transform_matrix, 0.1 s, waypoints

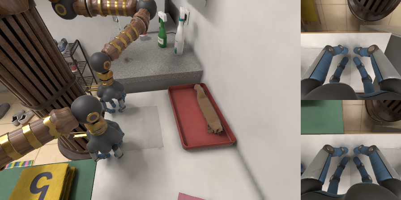R 568 -277 838, 0 0 -100, 34 94 0, 31, tips 0 -25 179, 25 0 178, 0 25 179, -25 0 179. L 468 -57 838, 0 0 -100, -94 35 0, 31, tips 0 25 179, 25 0 178, 0 -25 178, -25 0 179. Base. Camera 834 -444 1419, -26 62 -74, 94 33 -5
right matrix: -0.939 0.344 0.000 0.568 0.344 0.939 0.000 -0.277 0.000 0.000 -1.000 0.838; gripper: 0.031; thumb: 0.000 -0.025 0.179; index: 0.025 0.000 0.178; middle: 0.000 0.025 0.179; ring: -0.025 0.000 0.179
left matrix: -0.348 -0.937 0.004 0.468 -0.937 0.348 0.001 -0.057 -0.003 -0.004 -1.000 0.838; gripper: 0.031; thumb: 0.000 0.025 0.179; index: 0.025 0.000 0.178; middle: 0.000 -0.025 0.178; ring: -0.025 0.000 0.179
base: 0.000 0.000 0.000

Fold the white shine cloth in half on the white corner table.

right matrix: -0.939 0.344 0.000 0.569 0.344 0.939 0.000 -0.274 -0.001 0.000 -1.000 0.837; gripper: 0.019; thumb: 0.000 -0.018 0.179; index: 0.019 0.000 0.178; middle: 0.000 0.019 0.179; ring: -0.019 0.000 0.179
left matrix: -0.348 -0.937 0.004 0.470 -0.937 0.348 0.002 -0.058 -0.003 -0.003 -1.000 0.838; gripper: 0.020; thumb: 0.000 0.018 0.179; index: 0.019 0.000 0.179; middle: 0.000 -0.020 0.179; ring: -0.019 0.000 0.179
base: 0.000 0.000 -0.001
